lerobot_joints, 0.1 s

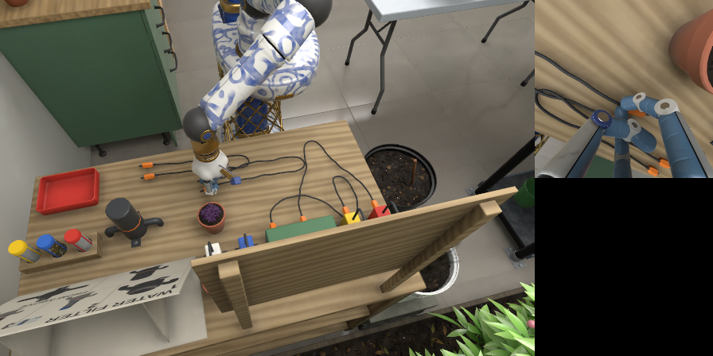R joints -11 60 -57 103 62 55 10, 471 -231 27, 0 -1 -100, 11 -99 1, 12, tips 0 28 100, 7 0 140, -7 0 140. Torso joints 538. Base. Camera 955 -207 818, -51 13 -85, 25 97 0
{"j1.pos": -10.9, "j2.pos": 60.2, "j3.pos": -57.1, "j4.pos": 102.6, "j5.pos": 62.4, "j6.pos": 54.9, "j7.pos": 9.7, "grip.pos": 9, "thumb_x.pos": 0.0, "thumb_y.pos": 28.2, "thumb_z.pos": 100.0, "index_x.pos": 7.1, "index_y.pos": 0.0, "index_z.pos": 139.9, "middle_x.pos": -7.2, "middle_y.pos": 0.1, "middle_z.pos": 139.7, "t1.pos": 537.8, "forward.pos": 0.0, "left.pos": 0.0, "turn_left.pos": 0.0}

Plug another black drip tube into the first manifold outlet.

{"j1.pos": -16.6, "j2.pos": 56.0, "j3.pos": -59.4, "j4.pos": 105.0, "j5.pos": 58.9, "j6.pos": 53.9, "j7.pos": 6.9, "grip.pos": 8, "thumb_x.pos": 0.0, "thumb_y.pos": 27.3, "thumb_z.pos": 100.2, "index_x.pos": -5.5, "index_y.pos": -2.0, "index_z.pos": 132.3, "middle_x.pos": 7.1, "middle_y.pos": -0.9, "middle_z.pos": 131.3, "t1.pos": 537.8, "forward.pos": 0.2, "left.pos": 0.0, "turn_left.pos": 0.0}
